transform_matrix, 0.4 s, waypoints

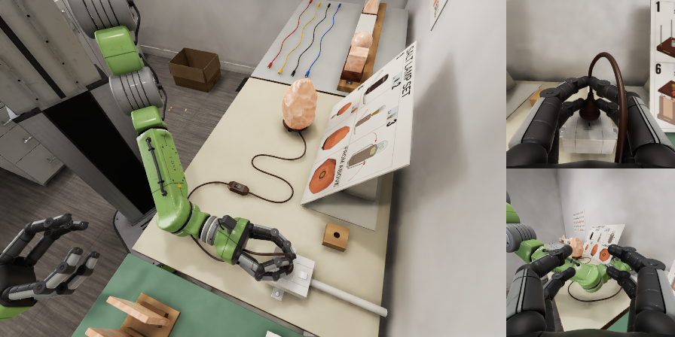R 464 -94 219, 11 98 14, 99 -11 -3, 49, tips 19 -33 147, 18 32 146, -18 32 147, -18 -32 146. L 697 163 90, 90 43 -4, 43 -90 2, 0, tips 19 2 145, 18 -8 148, -18 -15 146, -18 15 146. Base. Camera 759 45 590, -45 36 -82, 67 75 -4
right matrix: 0.015 0.994 0.110 0.464 -0.140 -0.107 0.984 -0.094 0.990 -0.030 0.138 0.219; gripper: 0.049; thumb: 0.019 -0.033 0.147; index: 0.018 0.032 0.146; middle: -0.018 0.032 0.147; ring: -0.018 -0.032 0.146
left matrix: 0.027 0.434 0.901 0.697 0.039 -0.901 0.432 0.163 0.999 0.024 -0.041 0.090; gripper: 0.000; thumb: 0.019 0.002 0.145; index: 0.018 -0.008 0.148; middle: -0.018 -0.015 0.146; ring: -0.018 0.015 0.146
base: 0.000 0.000 0.000

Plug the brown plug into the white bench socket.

right matrix: 0.015 0.994 0.110 0.464 -0.139 -0.107 0.984 -0.094 0.990 -0.030 0.137 0.219; index: 0.018 0.033 0.147; ring: -0.018 -0.032 0.147
left matrix: 0.027 0.434 0.901 0.697 0.039 -0.901 0.433 0.163 0.999 0.023 -0.041 0.072; thumb: 0.019 -0.022 0.129; index: 0.018 0.032 0.118; middle: -0.018 0.023 0.123; ring: -0.018 -0.024 0.123
